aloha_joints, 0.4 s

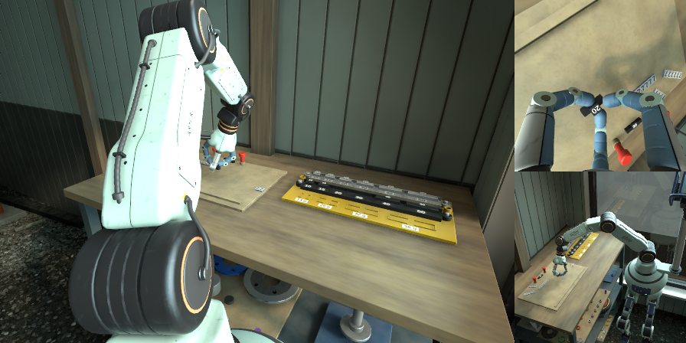R joints 71 37 83 43 53 -30, 284 -550 44, 42 -3 -91, 39 -90 21, 16, tips 0 -18 132, 11 6 132, -15 9 132. Torso joints 166. Base. Camera -267 171 414, 43 -81 -40, -88 -47 0
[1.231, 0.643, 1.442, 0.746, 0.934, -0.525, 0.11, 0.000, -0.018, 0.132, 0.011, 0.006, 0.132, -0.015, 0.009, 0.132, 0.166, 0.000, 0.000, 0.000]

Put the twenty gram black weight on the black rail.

[1.408, 0.620, 1.482, 0.742, 1.030, -0.689, 0.01, 0.000, -0.016, 0.132, 0.009, 0.005, 0.131, -0.014, 0.008, 0.131, 0.166, 0.000, 0.000, 0.000]
